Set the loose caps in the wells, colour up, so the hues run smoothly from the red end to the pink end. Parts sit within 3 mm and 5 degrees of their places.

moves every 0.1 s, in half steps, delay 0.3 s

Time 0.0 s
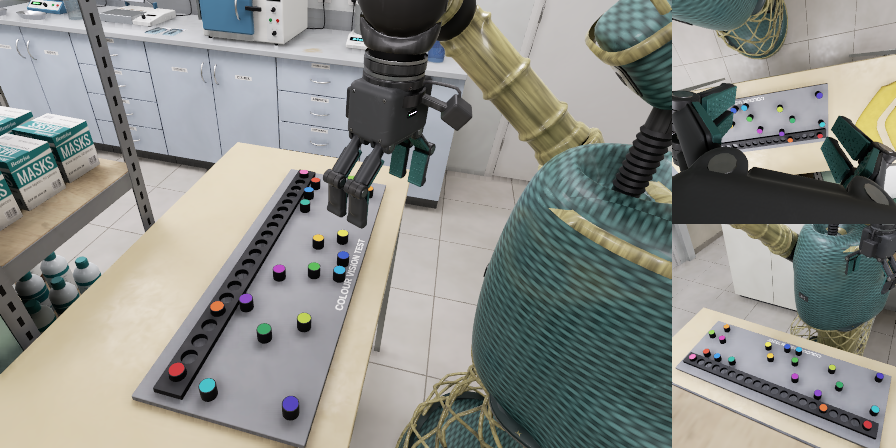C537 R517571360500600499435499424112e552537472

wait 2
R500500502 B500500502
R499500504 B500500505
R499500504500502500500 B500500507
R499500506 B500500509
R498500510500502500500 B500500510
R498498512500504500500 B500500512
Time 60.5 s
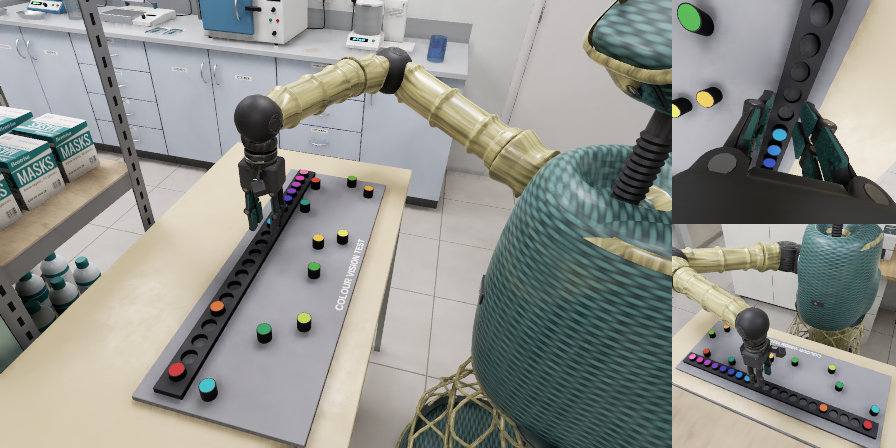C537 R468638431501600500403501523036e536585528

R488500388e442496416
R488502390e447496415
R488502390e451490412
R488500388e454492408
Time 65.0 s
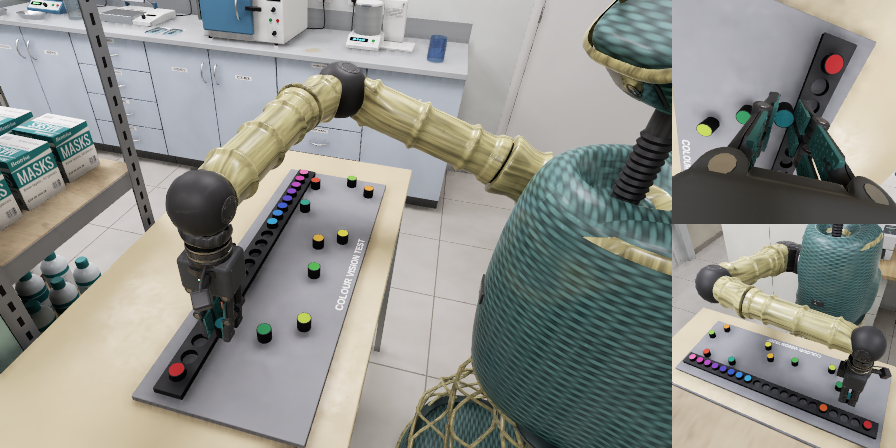C537 R461637365499600500403500523022e506579476

R510498608e545510588
R511500606e547514586
R511500606e550514582
R511498606
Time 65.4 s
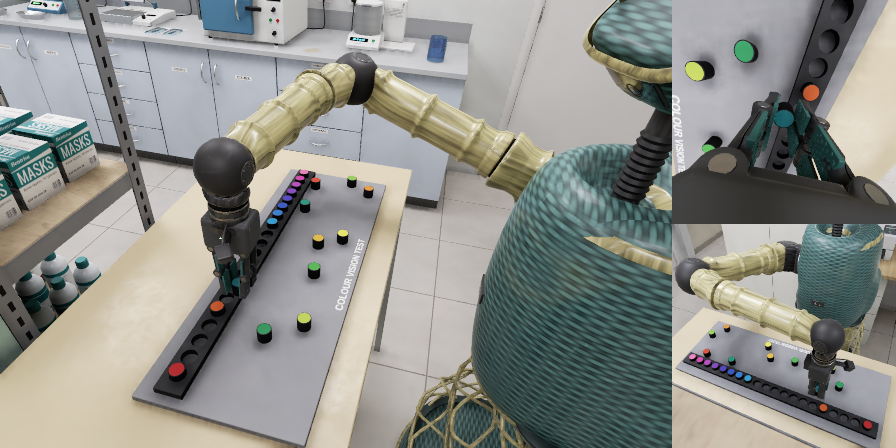C537 R463637388500600500403500523022e514579497

R509498603
R508500601
R507502591
R508504577e543516551
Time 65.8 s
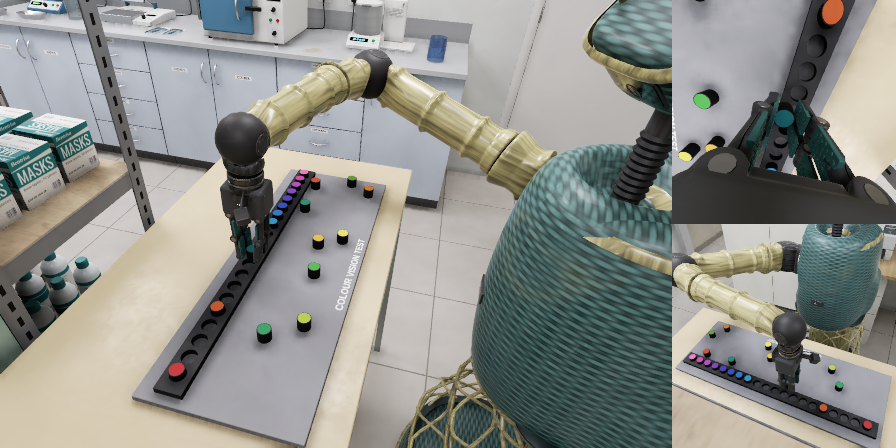C537 R465636409500600500403500523022e525582515

R505512558
R504522542
R502526523
R501520508
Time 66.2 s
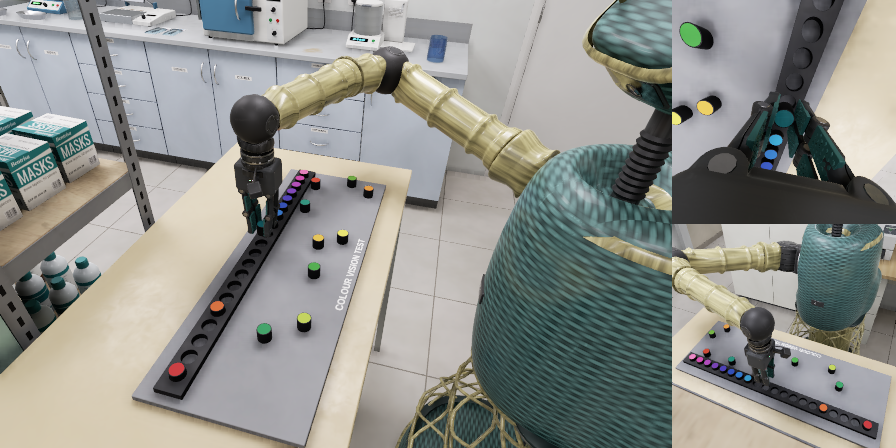C537 R467637430500600500403500523022e536584529

R500510500
hold
hold
R500508498
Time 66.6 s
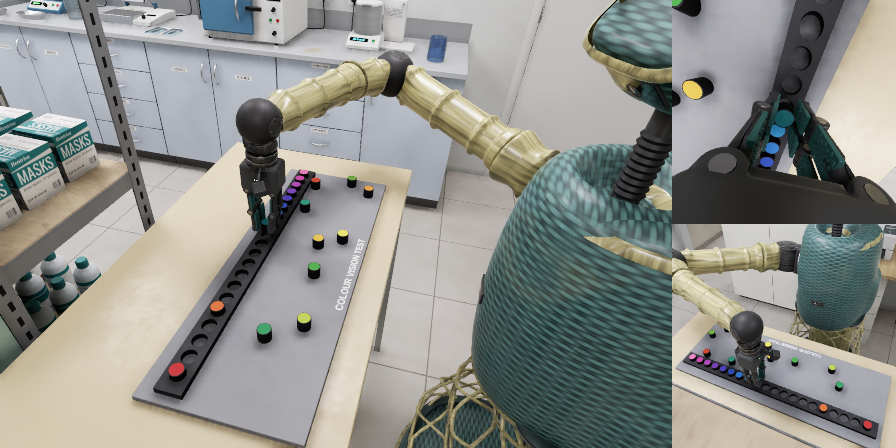C537 R467642438500600501403500523022e539587533

R498518498
R498522498
R500520500
R500512500
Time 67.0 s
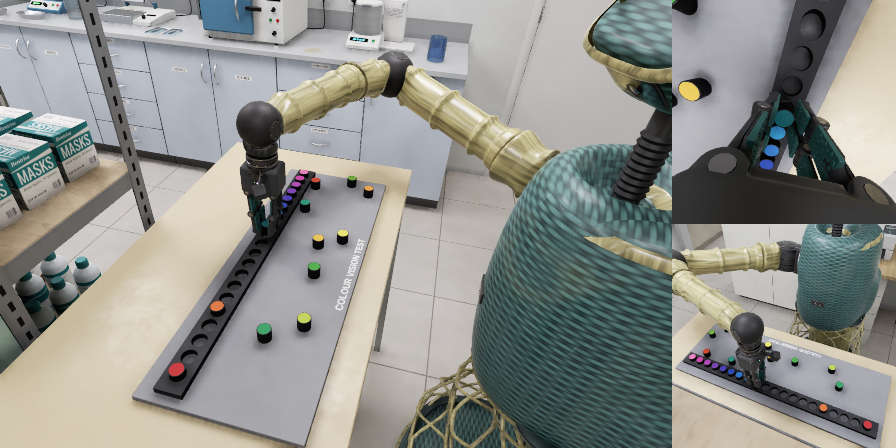C537 R467643438500600501403500523022e539588533

R500504500
hold
hold
R500500498500500500513
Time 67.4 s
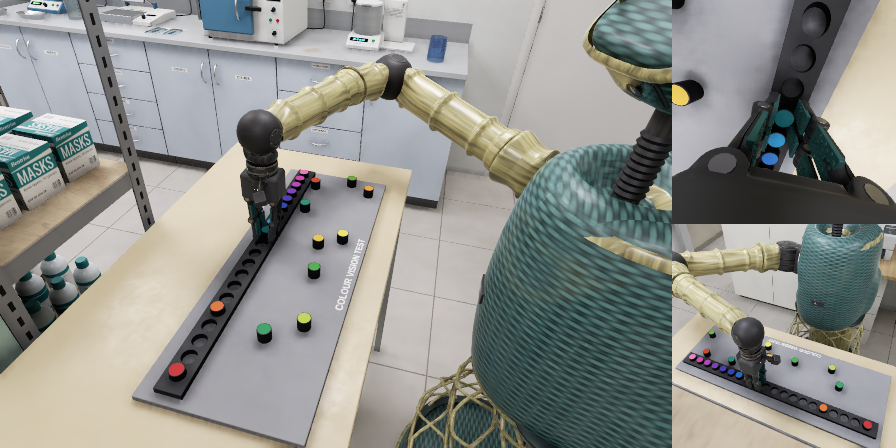C537 R467647438500600501403500523022e539589533

hold
hold
hold
R500492500
R500482500
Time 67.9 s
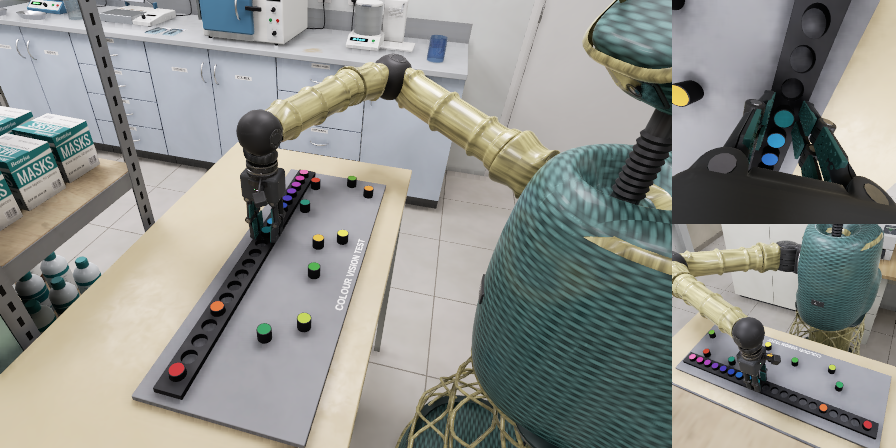C537 R467647437500600501403500523034e539589533

R505470505
R513464517
R524468535e535496529
R538480556e553506544
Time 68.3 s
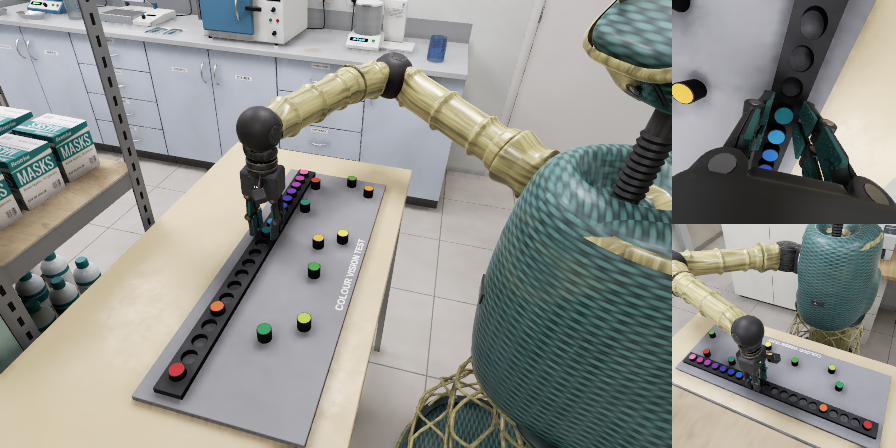C537 R467644438500600501403500523035e539588533

R548492570
R550496572
R545500565
R540500558
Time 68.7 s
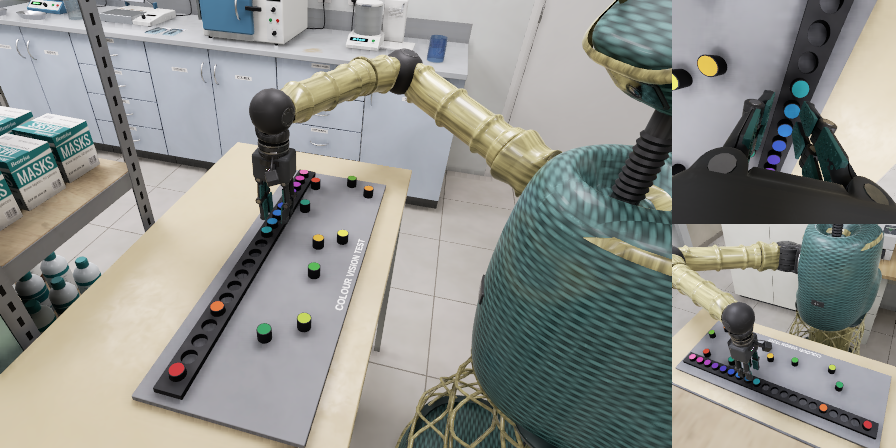C537 R474639447500600501403499523035e547587538

R534502549e549514532
R527504540
R519506528
R513510517
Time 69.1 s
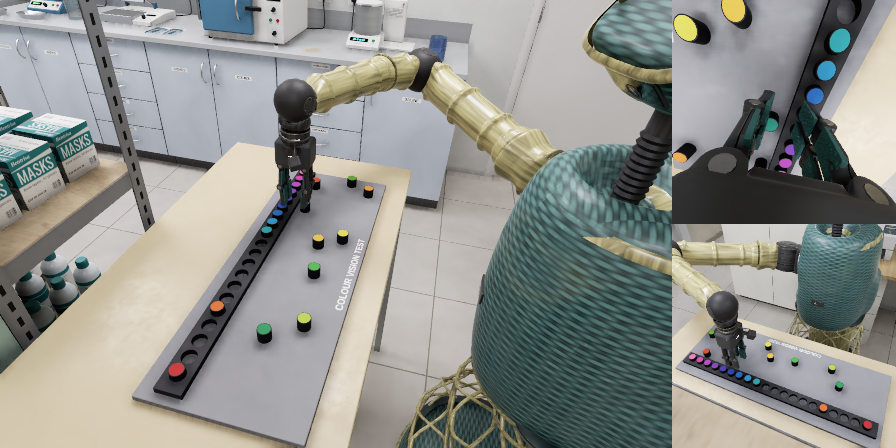C537 R483639461499600501403499523035e561589549

R507508507
hold
hold
R500500500498500500500
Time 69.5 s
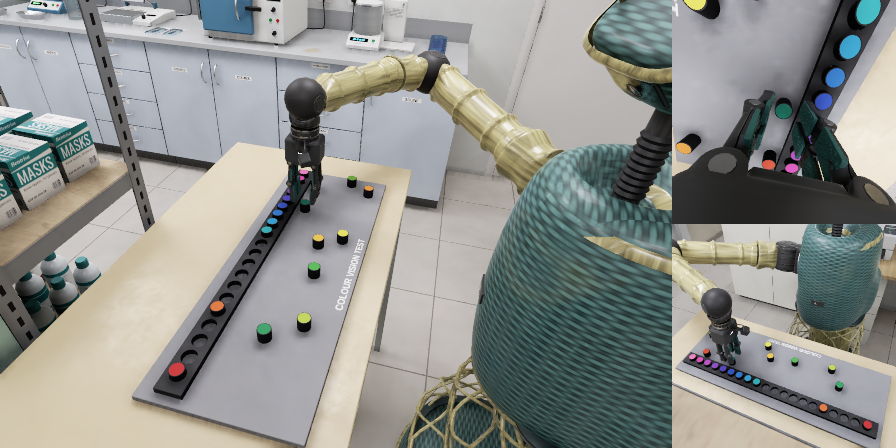C537 R487641466500600501403500523035e568591553

hold
hold
R498514498
R498526498
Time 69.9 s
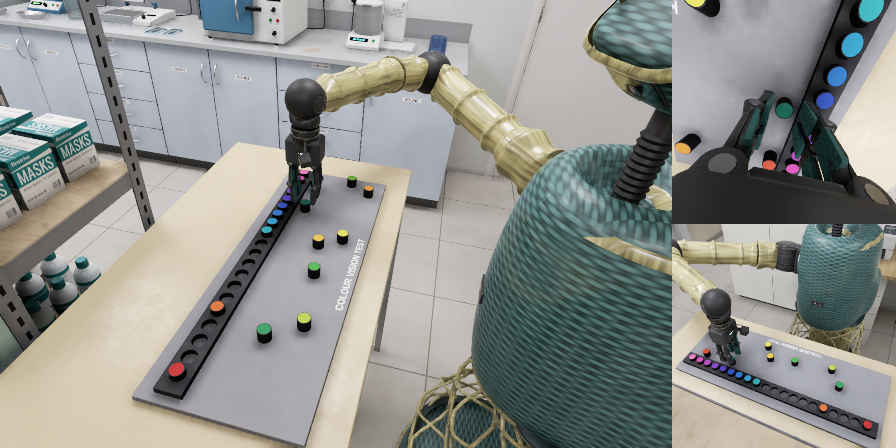C537 R487641467500600500403500523035e569591553

R498530500
R500522500500502500464
hold
hold
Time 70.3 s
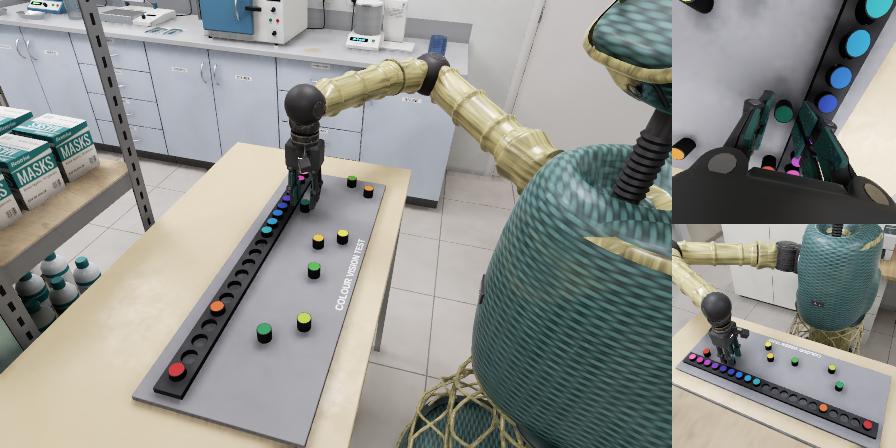C537 R487644467500600500403500523035e569593554

hold
R498484500
R497468495
R491456480e479482484
